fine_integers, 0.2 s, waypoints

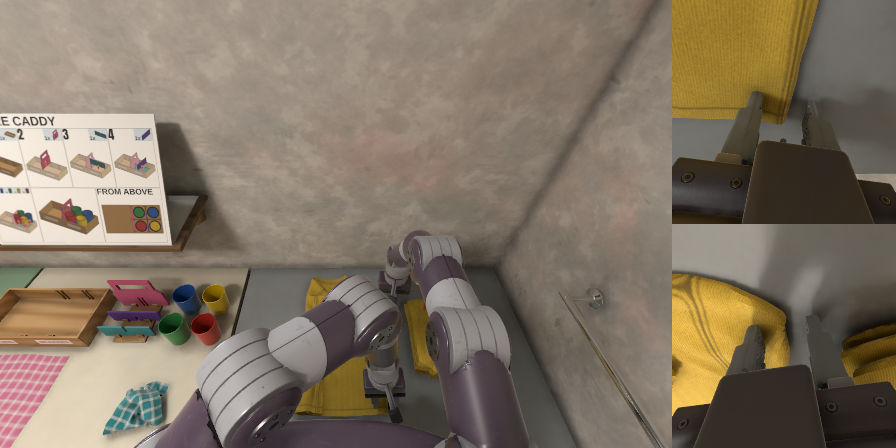R 556 -177 804, 0 0 -100, -9 -100 0, 41. L 258 -127 804, -13 -13 -98, 0 -99 13, 40. Base. Camera 25 -1 1666, 72 0 -70, 0 -100 0
55578,-17718,80375,-31360,1379,60,4117,25788,-12697,80447,30044,-156,-2022,3967,0,0,0

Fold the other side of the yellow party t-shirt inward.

55569,-17794,80058,-31359,1380,61,4117,25773,-12680,80170,30045,-158,-2024,3967,6,0,0
